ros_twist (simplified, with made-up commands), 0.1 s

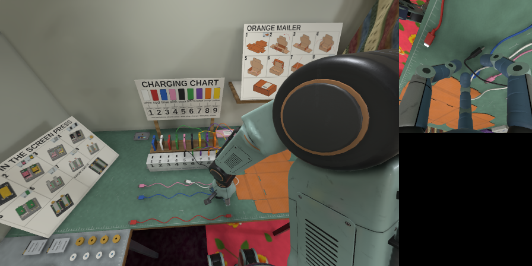R 292 63 46, 1 -13 -99, 100 10 0, 27, tips 0 -15 147, 29 17 147, -13 8 147. Base. Camera 55 201 695, 70 -8 -71, -12 -99 0

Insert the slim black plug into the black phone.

twist: {linear: {x: 0.002, y: 0.030, z: 0.019}, angular: {x: 0.17, y: -0.14, z: -1.99}}
gripper: {position: 0.027}
thumb: {thumb_x: 0.000, thumb_y: 0.000, thumb_z: 0.000}
index: {index_x: 0.000, index_y: 0.000, index_z: 0.000}
middle: {middle_x: 0.000, middle_y: 0.000, middle_z: 0.000}
cmd_vel: {linear: {x: 0.000, y: 0.000}, angular: {z: 0.00}}
